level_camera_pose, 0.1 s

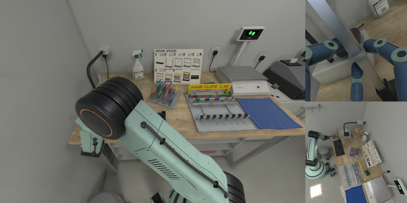R -249 478 449, 1 1 100, 49 87 -1, 32, tips 0 -26 146, 17 10 148, -23 15 146. Base. Camera 626, 0 71 71, 100 0 0
R438620362501501600549587499032t500500500i500500500m500500500 B500500500

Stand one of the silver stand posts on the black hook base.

R438620362501501600549587499026t500495500i497498497m498504499
